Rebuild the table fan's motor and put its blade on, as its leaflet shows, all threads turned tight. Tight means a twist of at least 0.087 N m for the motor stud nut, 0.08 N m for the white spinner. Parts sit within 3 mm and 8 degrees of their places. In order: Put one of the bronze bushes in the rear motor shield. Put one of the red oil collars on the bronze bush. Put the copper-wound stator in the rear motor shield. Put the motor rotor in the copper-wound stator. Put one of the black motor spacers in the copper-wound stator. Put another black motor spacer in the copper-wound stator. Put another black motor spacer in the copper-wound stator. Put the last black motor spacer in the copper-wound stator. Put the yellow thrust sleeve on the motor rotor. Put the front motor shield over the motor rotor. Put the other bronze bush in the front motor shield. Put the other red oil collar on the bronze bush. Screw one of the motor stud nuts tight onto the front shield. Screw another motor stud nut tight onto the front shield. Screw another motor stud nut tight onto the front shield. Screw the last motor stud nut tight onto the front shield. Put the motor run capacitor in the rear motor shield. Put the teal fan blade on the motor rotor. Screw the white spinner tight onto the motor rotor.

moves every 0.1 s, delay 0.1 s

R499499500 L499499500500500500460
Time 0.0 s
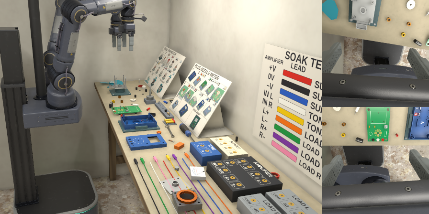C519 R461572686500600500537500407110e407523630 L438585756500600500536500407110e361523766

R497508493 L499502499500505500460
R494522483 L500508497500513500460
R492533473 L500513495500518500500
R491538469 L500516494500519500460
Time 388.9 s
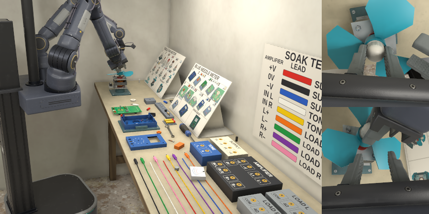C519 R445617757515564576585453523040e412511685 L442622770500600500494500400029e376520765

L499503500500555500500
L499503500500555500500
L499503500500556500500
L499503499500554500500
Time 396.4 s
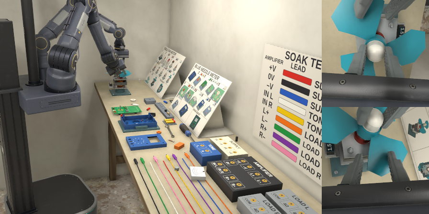C519 R446627757524563574588453511040e406518697 L442622770501600500402501482029e373526775

R500502499499500500500
hold
L498507500500503501500
R500503500 L498507500500511501500
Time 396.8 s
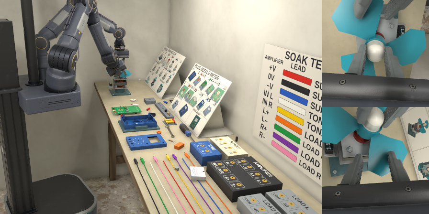C519 R446627757525563574587453511040e406519697 L442622770501600500402501482029e373526775

L498507500500521500500
L498507501500525500500
L498507501500527500500
L498507501501527501500e499510509
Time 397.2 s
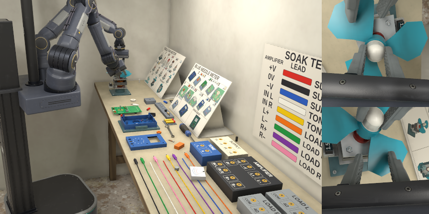C519 R446627757525563574587452511040e406519697 L442622770501600500400501507029e373527777

L498507500501527501500
L497506500500527501500
L497505500500527500500
L497505500500527500500
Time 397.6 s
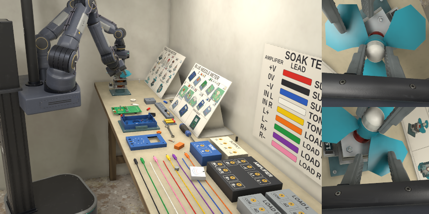C519 R446628757525563574587452511040e406519697 L442622770500600500410500543030e372530780

L497504500500526500500
L497504500500516500500
R500503499 L497504500500507500500
hold
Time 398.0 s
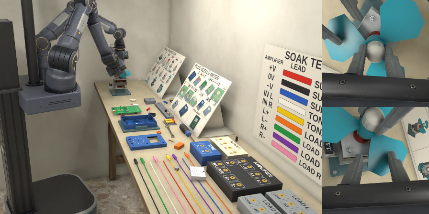C519 R446627757525563574587452511040e405519697 L442623770501600501427500569029e371531781

hold
R495491499
R491480498
R492474499
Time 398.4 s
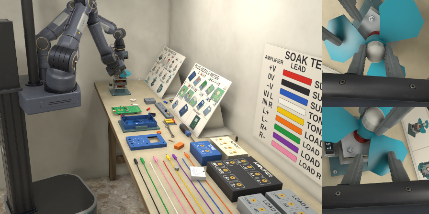C519 R446626757525563573587453511040e405517696 L442623770501600500429500570029e371531781

R497478499
R499486499 L498504499
L498505499500502501500
L498505499500512501500
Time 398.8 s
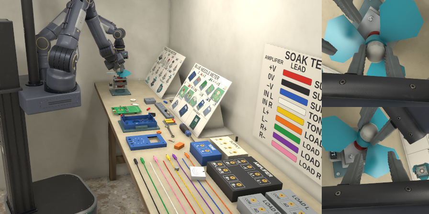C519 R444617757525563573588453511040e404511688 L442623770501600500429501570029e371531782

L498505499500523501500
L498505499500528501500
L498505499500527501500
L498502499500517501500
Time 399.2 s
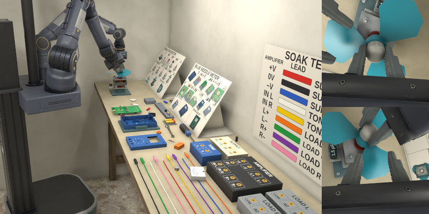C519 R444617757524564573588453511040e404511688 L442623770501600500451501587029e370533783

L498499499
L498498499
hold
hold
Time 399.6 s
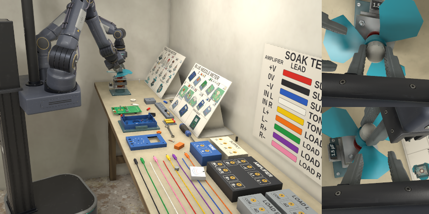C519 R444617757524564573588453511040e404511688 L442623770501600500465501593029e370534784

hold
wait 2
L499497499
hold
hold
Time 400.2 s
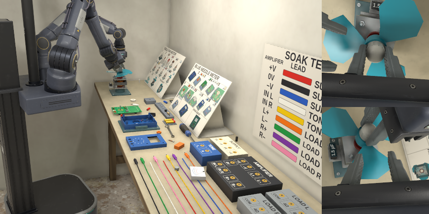C519 R444617757524564573588453511040e403510688 L442623770501600500465501593029e370533784

hold
L499499499501500500510
L499499499501500500508
hold
hold
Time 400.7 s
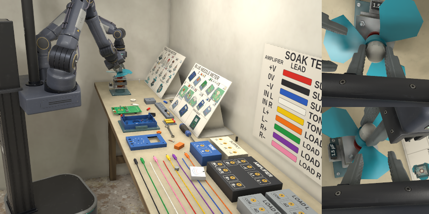C519 R444617757524564573588453511040e403511688 L441622770501600500465500593037e370533784

hold
hold
L499499499
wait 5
L500501499
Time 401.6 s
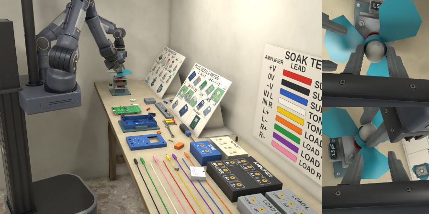C519 R444617757524564573588453511040e404511688 L441622770500600500465500593037e370533783

hold
hold
hold
R499491489 L499485498
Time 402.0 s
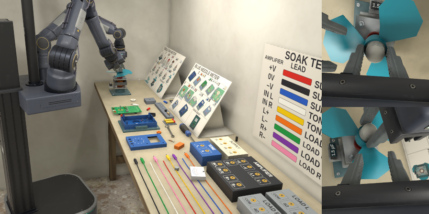C519 R444617757524564573588453511040e404511688 L441623770500600500465500593037e370533783

R498483480 L498469498500500500523
R498476477e499481471 L496459495
R499473479 L495455493
R499477484 L493457492
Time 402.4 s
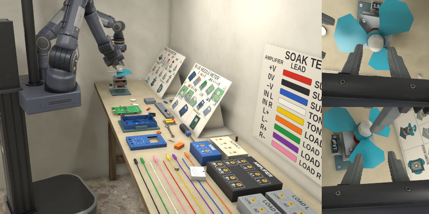C519 R443610749525563573588453511040e403505680 L440609769501600500465500593048e367528782

R500483488 L492461491
R500490494 L492469493
L494479494
L497489497
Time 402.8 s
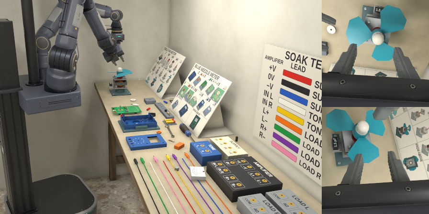C519 R444604745524563573588453511040e404500669 L437594766501600500465500593060e361521778

hold
L499500499
hold
hold
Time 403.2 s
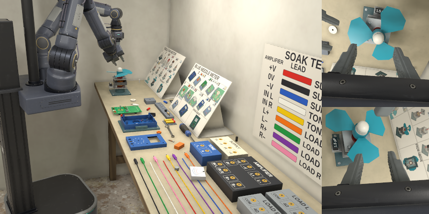C519 R444604746524564573588453511040e404500669 L437593766500600500465500594060e361520777

hold
hold
hold
hold
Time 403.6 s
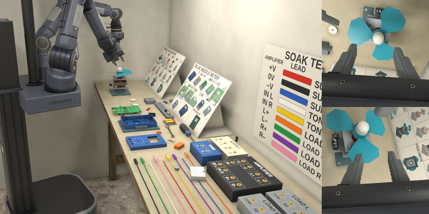C519 R444604746524564573588453511040e404500669 L437593766500600500465500593060e361520777

done
